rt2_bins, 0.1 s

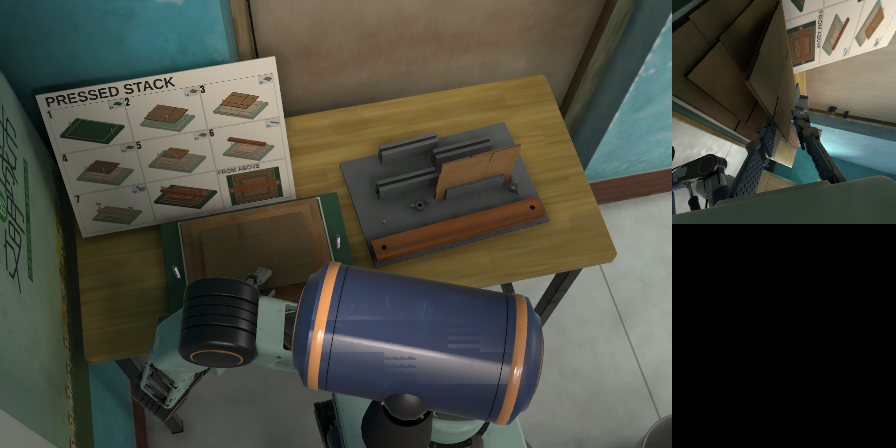R 320 247 826, 67 -64 -37, 48 0 88, 30. Camera -247 237 2163, 44 -10 -89, -21 -98 0

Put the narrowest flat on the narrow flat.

0 124 128 128 128 139 128 200
